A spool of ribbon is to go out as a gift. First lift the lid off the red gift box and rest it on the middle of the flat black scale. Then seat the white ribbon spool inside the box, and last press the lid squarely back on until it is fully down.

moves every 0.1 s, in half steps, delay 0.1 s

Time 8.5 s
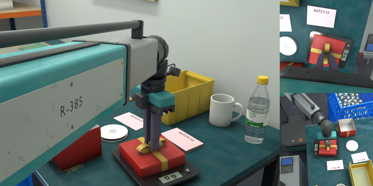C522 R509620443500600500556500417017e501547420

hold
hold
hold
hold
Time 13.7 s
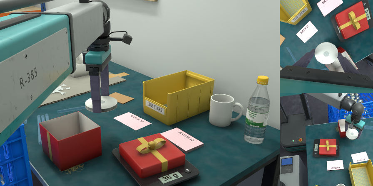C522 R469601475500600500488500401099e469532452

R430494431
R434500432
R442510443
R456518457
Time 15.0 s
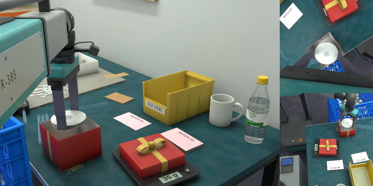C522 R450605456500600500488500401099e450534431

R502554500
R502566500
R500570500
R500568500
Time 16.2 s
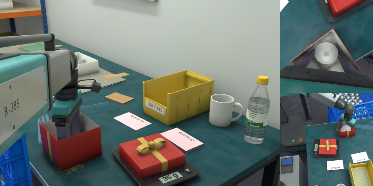C522 R450631456500600500488500401099e450557432

hold
hold
hold
R500476500
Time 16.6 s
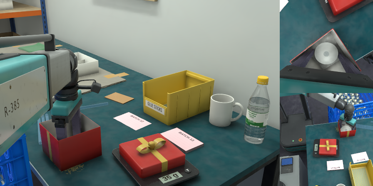C522 R450631456500600500488500401107e450557432

R500452500500500500460
R500430500500500500460
R500416500500500500465
R500410500
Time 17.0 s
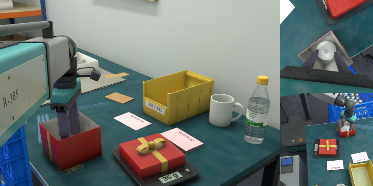C522 R450620456500600500488500401067e450549431

R506412499500498500500
R535426492500488500500
R567442487500476500500
R592468481500470500500
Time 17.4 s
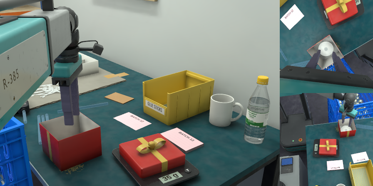C522 R454603455500600500494500400051e453533430

R604490479500466500500
R608500476498464500500
R606500476498462498500
R604500477500462498500
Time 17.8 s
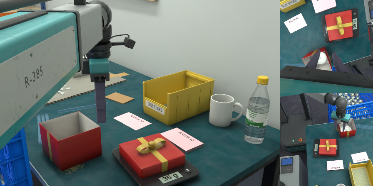C522 R476600450499600500519500402051e471530426

R606500478500464500500
R608504478500464500500
R602510479500466498500
R580528483500472498500
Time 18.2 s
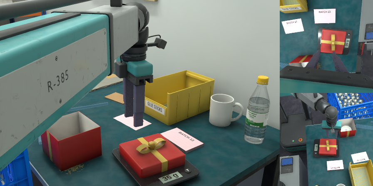C522 R499601445499600500545500411051e491530422

R553544487500480498500
R527544493500488498500
R508534499
R500518500
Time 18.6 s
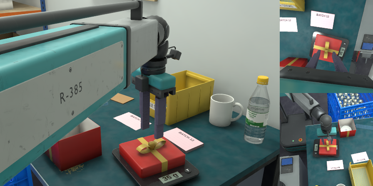C522 R509609443500600500557500418051e501537419

hold
hold
hold
R500512500
R500528500
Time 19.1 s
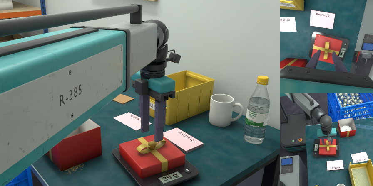C522 R509611443500600500556500417051e501539419

R500538500
R500538500
R500532500
R500520500
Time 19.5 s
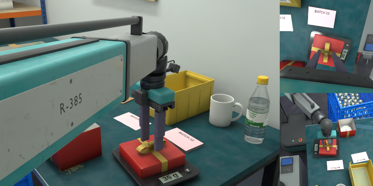C522 R509618443500600500556500417051e501545419

R500510500
hold
hold
R500500500500500500462
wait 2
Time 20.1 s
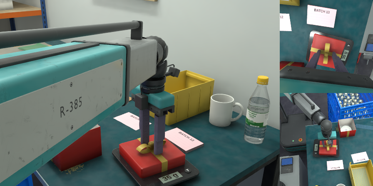C522 R509620443500600500556500417051e501547419

hold
hold
hold
hold
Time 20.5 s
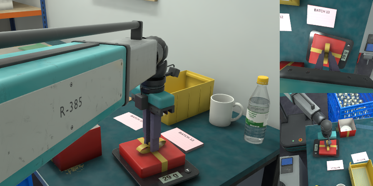C522 R509620443500600500556500417017e501547419

hold
R500498500500500500496
hold
hold
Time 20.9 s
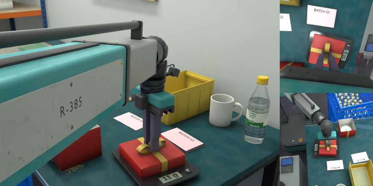C522 R509620443500600500556500417017e501547419

hold
hold
hold
R500478500
R500454500
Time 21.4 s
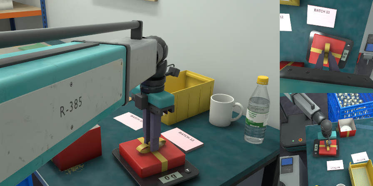C522 R509620443500600500556500417017e501547419

R496428501500498500500
R487410504500496500500
R467406508500494498500
R445418511499494496500
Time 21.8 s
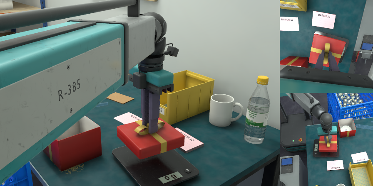C522 R507603443501600500558500419017e499535419

R422444517499492496500
R406468520500492498500
R398486523500492498500
R394496522500492498500
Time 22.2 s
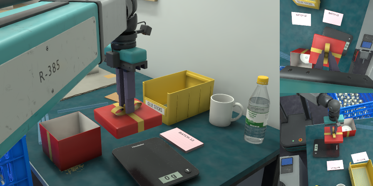C522 R489593447504600500562498422017e484524422

R394500524500492498500
R396500523500492498500
R396500523498492500500
R398502521498494500500
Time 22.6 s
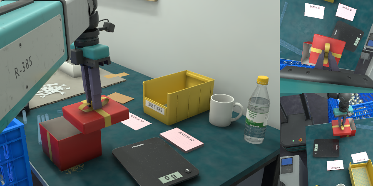C522 R467593452506600499567496426017e464523427

R412508519500494500500
R431516514
R461522509500498500500
R485524505
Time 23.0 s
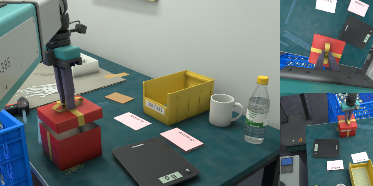C522 R449595456506600499569495428017e447525431

R496514501
hold
hold
hold
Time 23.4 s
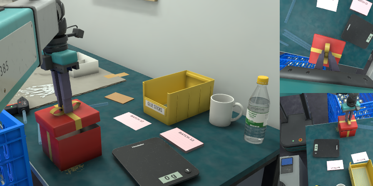C522 R448598456506600499570495428017e445528432

hold
R500504500
R500510500
R502512502
R502510502
R504508499
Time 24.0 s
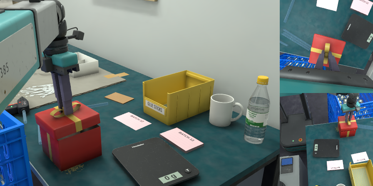C522 R448599456507600499570495428017e445529432

R506504499
R506504499
R502508500500500502500
R502510500501500504500
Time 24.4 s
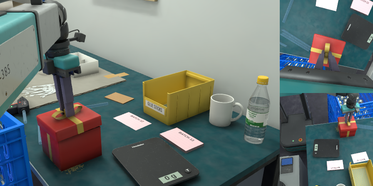C522 R449601456506600499570495428017e446530432

R502510500501500506500
R502510500501500506500
R502510500501500506500
R500510500
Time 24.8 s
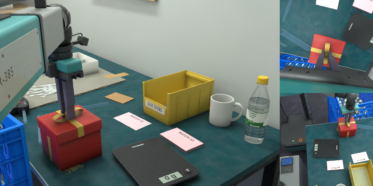C522 R450603456503600499570497428017e449532431

R500512500500500502500
R500512500
R500510500
R500510500
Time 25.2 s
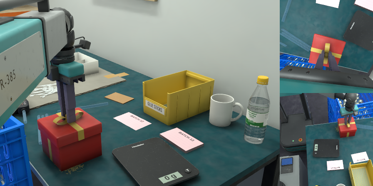C522 R450605456501600500570499428017e450534431

R500508500
R500504500
R500504500
R500506500
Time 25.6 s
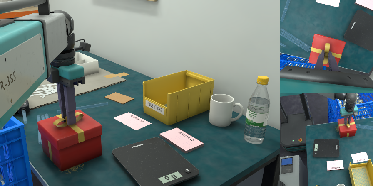C522 R450607456501600500570499428017e450536431

hold
R500500500
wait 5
R500500500500500500535
hold
hold
hold
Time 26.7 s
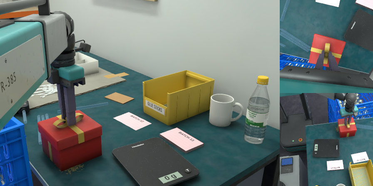C522 R450607456501600500570500428017e450536431

hold
hold
R500498502500500500539
R500486502
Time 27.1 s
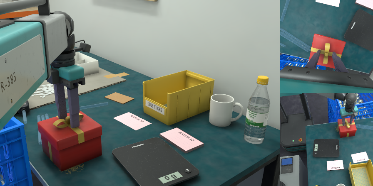C522 R450607456501600500570499428052e450536431

R500468500
R500446498
R500430500
R500428500
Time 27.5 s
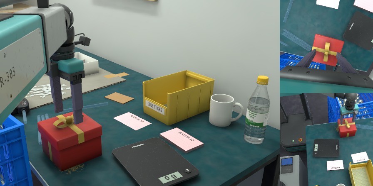C522 R450601456501600500570500428090e450530431

R500436500
R500450500
R500466500500500502500
R500482500
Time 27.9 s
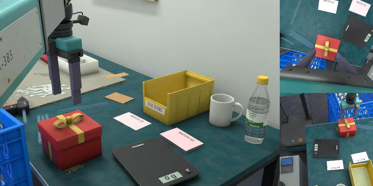C522 R450587456501600500570500428090e450518431

hold
hold
hold
hold
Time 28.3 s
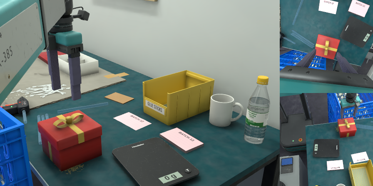C522 R450585456500600500570500428090e450517431

hold
hold
hold
hold
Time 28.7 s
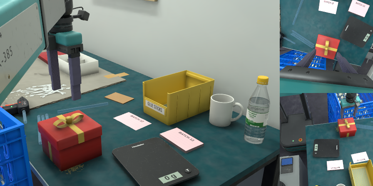C522 R450585456500600500570500428090e450517431

hold
hold
hold
hold
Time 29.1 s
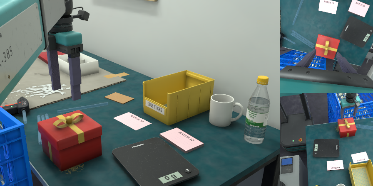C522 R450585456500600500570500428090e450517431

done
